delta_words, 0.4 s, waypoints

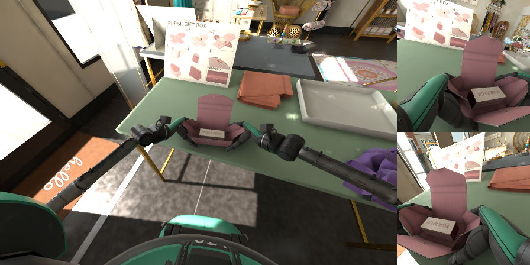R 115 452 320, -76 65 9, 11 -1 99, 72, tips 15 -12 123, 15 107 123, 6 44 74, -10 40 66, -21 39 60. L -19 451 336, 76 65 -8, -10 0 -99, 68, tips 15 8 123, 15 -106 123, 6 -43 74, -10 -41 65, -21 -39 59. Base. Camera 1270, -1 80 61, 100 2 0

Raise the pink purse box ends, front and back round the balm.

R right 0 close 1i500499500m500499500r500500499l500500500 L right 0 tipaway 0 close 1t500500500i500500500m500499499r500500500l500500500 B500500500
